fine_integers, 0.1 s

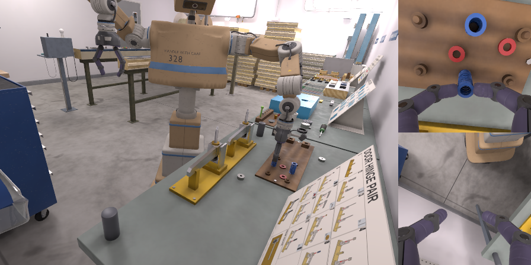R 357 -290 1147, 0 0 -100, 12 99 0, 50, tips 0 -33 146, 0 33 147. L 455 405 864, -1 0 -100, 91 -41 -1, 17, tips 0 18 129, 0 -15 129. Base. Camera 1216 63 1311, -91 2 -42, -2 100 8
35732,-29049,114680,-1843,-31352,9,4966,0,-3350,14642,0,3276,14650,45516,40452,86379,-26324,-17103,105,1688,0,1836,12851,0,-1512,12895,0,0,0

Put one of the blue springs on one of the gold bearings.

35720,-29050,114690,-1842,-31343,9,4973,0,-3410,14560,0,3256,14669,45544,40437,87712,-26328,-17109,101,132,0,1261,12694,0,-928,12724,-8,-3,0
